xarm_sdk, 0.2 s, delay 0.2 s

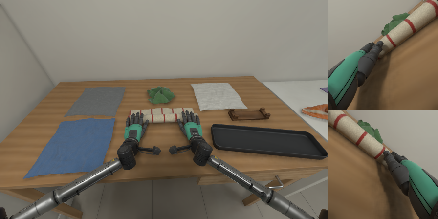R 523 -113 834, 48 1 -88, 88 5 48, 31, tips 55 104 74, 27 146 94, 4 153 101, -18 145 97, -40 123 85. L 510 122 836, 48 3 -88, -88 -3 -48, 30, tips 55 -104 74, 27 -144 96, 4 -153 102, -17 -145 97, -40 -123 85. Base. Head 0 40. Camera 106 0 1386, 73 0 -68, 0 -100 0
right.set_servo_cartesian([522.9, -113.0, 833.8, 151.3, 0.8, 92.6])
right.set_gripper_position(274)
right.move_thumb(55.3, 103.7, 74.0)
right.move_index(26.9, 146.0, 94.0)
right.move_middle(4.2, 153.1, 101.5)
right.move_ring(-17.6, 144.8, 97.1)
right.move_little(-40.1, 122.9, 84.7)
left.set_servo_cartesian([510.4, 121.6, 835.7, -151.5, 0.4, -87.5])
left.set_gripper_position(262)
left.move_thumb(54.9, -104.1, 74.2)
left.move_index(26.7, -144.1, 95.6)
left.move_middle(4.2, -153.2, 102.0)
left.move_ring(-17.5, -145.1, 97.2)
left.move_little(-39.9, -122.6, 84.6)
base.move(0.0, 0.0, 0.0)
head.move(0.0, 40.1)

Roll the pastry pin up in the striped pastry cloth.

right.set_servo_cartesian([541.3, -112.6, 831.6, 151.8, 0.9, 92.5])
right.set_gripper_position(251)
right.move_thumb(55.3, 103.6, 74.1)
right.move_index(26.9, 142.6, 97.5)
right.move_ring(-17.0, 144.2, 97.9)
right.move_little(-39.8, 122.8, 85.3)
left.set_servo_cartesian([527.7, 122.5, 833.5, -152.0, 0.4, -87.6])
left.set_gripper_position(252)
left.move_thumb(54.4, -104.0, 74.2)
left.move_index(27.5, -141.2, 99.0)
left.move_middle(4.4, -152.6, 102.5)
left.move_ring(-17.5, -144.1, 98.3)
base.move(-0.1, 0.0, 0.0)
